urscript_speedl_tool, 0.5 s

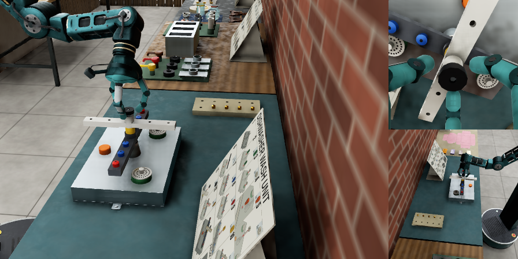R -192 503 1021, 0 100 0, 22 0 98, 46, tips 0 -33 153, 26 15 152, -26 15 153. Base. Camera 1504, 0 49 87, 100 0 0

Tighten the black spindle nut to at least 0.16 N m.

speedl(in_tool([0.001, -0.001, 0.000, 0.00, 0.00, 0.00]), a=5)
rq_move(197)
set_thumb([0.000, 0.014, -0.001])
set_index([-0.009, -0.004, 0.000])
set_middle([0.011, -0.007, 0.000])
set_base([0.000, 0.000, 0.000])
